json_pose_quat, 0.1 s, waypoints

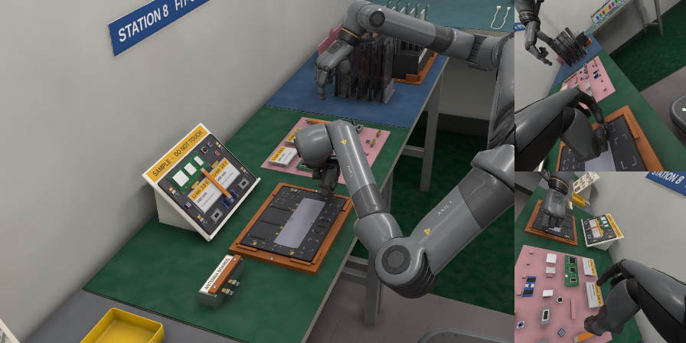R 546 -308 146, 0 0 -100, 68 74 0, 39, tips 17 8 124, 27 84 125, 6 44 75, -13 40 67. L 473 22 32, 0 0 -100, -5 100 0, 0, tips 17 -34 108, 25 -56 109, 6 -45 64, -14 -43 56. Base. Camera 184 1219 869, 31 -79 -53, -94 -34 -5
{"right": {"position": [0.546, -0.308, 0.146], "rotation": [0.002, 0.362, 0.932, 0.000], "gripper": 0.039, "thumb": [0.017, 0.008, 0.124], "index": [0.027, 0.084, 0.125], "middle": [0.006, 0.044, 0.075], "ring": [-0.013, 0.040, 0.067]}, "left": {"position": [0.473, 0.022, 0.032], "rotation": [0.001, -0.026, 1.000, -0.002], "gripper": 0.000, "thumb": [0.017, -0.034, 0.108], "index": [0.025, -0.056, 0.109], "middle": [0.006, -0.045, 0.064], "ring": [-0.014, -0.043, 0.056]}, "base": [0.000, 0.000, 0.000]}

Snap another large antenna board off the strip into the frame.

{"right": {"rotation": [0.001, 0.364, 0.932, -0.002], "gripper": 0.040, "thumb": [0.017, 0.008, 0.123], "index": [0.027, 0.085, 0.125], "ring": [-0.013, 0.039, 0.067]}, "left": {"position": [0.473, 0.022, 0.027], "rotation": [0.000, -0.020, 1.000, -0.006], "thumb": [0.019, -0.042, 0.104], "index": [0.024, -0.048, 0.104], "ring": [-0.013, -0.042, 0.056]}}
